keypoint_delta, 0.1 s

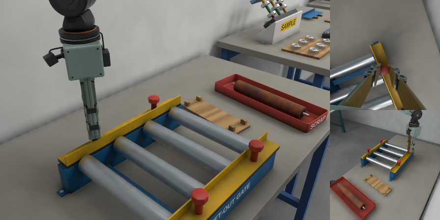R -194 464 701, 0 100 0, -30 0 96, 33. Base. Camera 611, 0 51 86, 100 1 0

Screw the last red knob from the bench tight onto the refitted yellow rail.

R501500500482500507519500493 B500500500
